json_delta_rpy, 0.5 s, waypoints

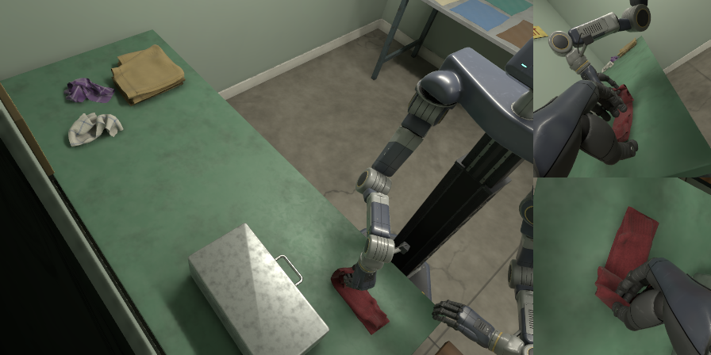R 450 15 883, -17 -57 -81, 23 77 -59, 3, tips 16 40 122, 21 59 125, 4 59 124, -12 55 122, -27 57 109. L 330 275 922, 10 -46 -88, -18 86 -47, 45, tips 15 -17 124, 21 -77 125, 4 -77 125, -13 -77 121, -28 -79 109. Base. Camera 1059 201 2041, -39 -45 -80, -83 55 10

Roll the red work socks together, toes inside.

{"right": {"position": {"x": 2.7, "y": 30.0, "z": -16.6}, "rotation": {"roll": -9.1, "pitch": 2.4, "yaw": 6.1}, "grip": 0.00, "thumb": {"thumb_x": 0.0, "thumb_y": 8.1, "thumb_z": -3.1}, "index": {"index_x": -0.3, "index_y": -5.5, "index_z": -1.8}, "middle": {"middle_x": 0.3, "middle_y": -2.1, "middle_z": -1.0}, "ring": {"ring_x": 0.1, "ring_y": 0.3, "ring_z": -0.2}, "little": {"little_x": 0.1, "little_y": 0.0, "little_z": 0.0}}, "left": {"position": {"x": 0.2, "y": 0.2, "z": -0.1}, "thumb": {"thumb_x": 0.1, "thumb_y": 0.2, "thumb_z": 0.0}, "index": {"index_x": 0.0, "index_y": 0.1, "index_z": 0.0}, "middle": {"middle_x": 0.0, "middle_y": -0.1, "middle_z": 0.0}, "ring": {"ring_x": 0.0, "ring_y": -0.1, "ring_z": 0.0}, "little": {"little_x": 0.1, "little_y": -0.2, "little_z": 0.0}}}
